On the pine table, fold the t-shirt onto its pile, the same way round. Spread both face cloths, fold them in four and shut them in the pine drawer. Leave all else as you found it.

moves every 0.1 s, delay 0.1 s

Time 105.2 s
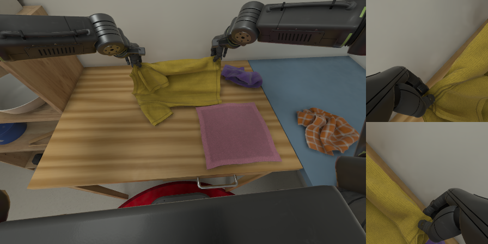C558 R530583376497600508478492597000t516538602i518550606m506547605r490540602l477541592e593527300 L455585370500600509494509401000t518457600i516446606m503458603r490458602l476457592e400527291 E494557

R498514516498501500500 L499516517498498500500
R498514516498502500500e484504511 L498516517
R498514516 L499516516498498500500
R498514516499502499500 L498516516
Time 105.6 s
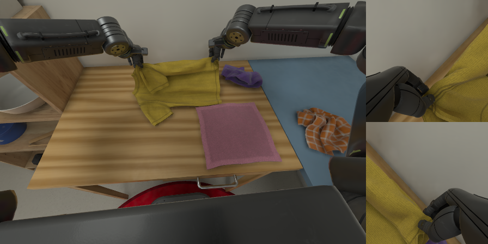C558 R530587382498600505480494598000t516538602i518550606m506547605r490540602l477541592e588529304 L455590376500600506495506400000t518457600i516446606m503458603r490458602l476457592e404531295 E494557

R498514517499502499500 L499515516498498500500
R498514517 L499516516
R498514516499502500500 L499516517499498500500
R499514516499502500500 L498516516499498500500
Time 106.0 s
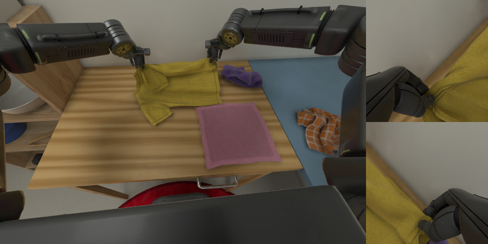C558 R529592387499600503482496598000t516538602i518550606m506547605r490540602l477541592e583532307 L455595381500600504497504400000t518457600i516446606m503459603r490458602l476457592e408534298 E494557

R499514516 L498516516
R499514516499502499500 L498516516499498500500
R498514516499502499500 L499516516
R498514516 L499516516499498500500e521511510
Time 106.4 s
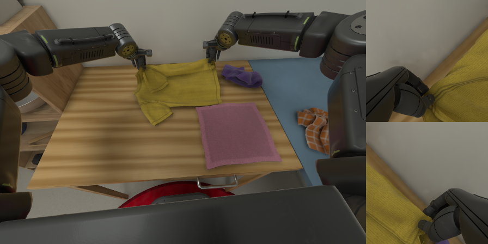C558 R529597394499600502484498599000t516538602i518550606m506547605r490540602l477541592e578535310 L454601388500600502499502400000t518457600i516446606m503459603r490458602l476457592e413539301 E494557

R499513516499502500500 L499516516499498501500e522514510
R499513514 L499514514e521512509
R499511512500502500500 L499513512500498500500
R499509509 L498510509
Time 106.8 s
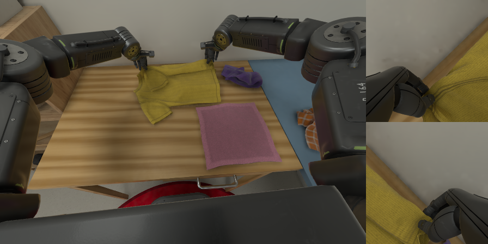C557 R531601401499600500485500599000t516538602i518550606m506547605r490540602l477541592e576539316 L456606395500600500502500400000t518457600i516446606m503459603r490458602l476457592e422543305 E494557

R499506506500501500500 L499507506
L499504503
hold
R500501499
